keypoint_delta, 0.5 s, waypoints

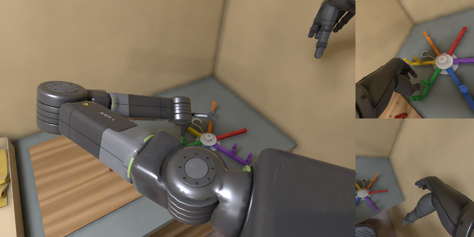R 348 236 526, 0 100 -1, 33 1 94, 96, tips 15 -12 123, 21 106 124, 4 106 125, -13 107 122, -28 104 102. L 45 628 589, -1 100 0, -10 0 -100, 8, tips 15 -31 124, 15 -63 125, 6 -44 71, -10 -41 63, -22 -40 57. Base. Camera 741, 3 69 72, 100 -4 0

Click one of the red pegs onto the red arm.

R499500500 L390500472485496478450496487t501505500i499495500m500501503r500500502l501501502 B500500500
